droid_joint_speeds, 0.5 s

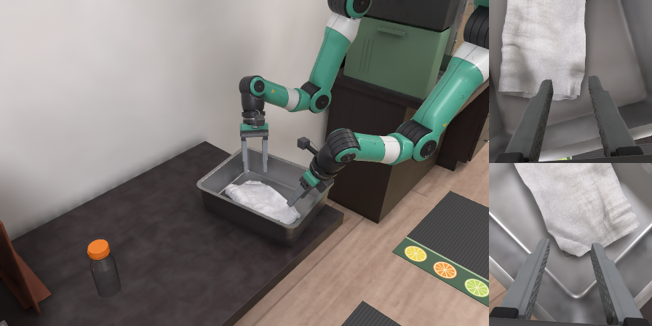R joints 17 11 107 -156 107 -61, 358 -211 802, 25 33 -91, 80 -60 0, 46. L joints -18 25 84 -154 99 -64, 378 -29 809, 2 -46 -89, -100 -4 0, 40. Torso joints 242. Base. Camera 1086 515 1524, -57 -60 -56, -73 68 0

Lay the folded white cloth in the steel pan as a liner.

[-0.10, 0.52, -0.83, 0.03, -0.11, -0.52, 0.52, -0.04, 0.23, -0.50, -0.02, -0.49, 0.29, 0.60, 0.000, 0.000, 0.000, 0.000]
